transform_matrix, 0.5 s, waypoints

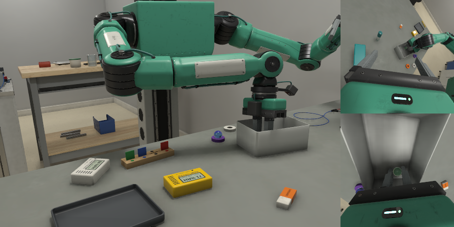R 602 22 22, 14 -11 -98, 99 11 12, 23. L 610 334 271, 33 -74 -59, -69 -62 39, 110. Camera 1173 -494 312, -89 38 -26, 41 91 -4
right matrix: -0.097 0.986 0.137 0.602 0.987 0.113 -0.114 0.022 -0.128 0.124 -0.984 0.022; gripper: 0.023
left matrix: 0.647 -0.687 0.329 0.610 -0.278 -0.615 -0.738 0.334 0.709 0.386 -0.590 0.271; gripper: 0.110

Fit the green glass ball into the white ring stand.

right matrix: -0.097 0.986 0.139 0.601 0.987 0.113 -0.113 0.024 -0.127 0.126 -0.984 0.044; gripper: 0.000
left matrix: 0.647 -0.687 0.329 0.610 -0.279 -0.616 -0.737 0.333 0.709 0.385 -0.590 0.272
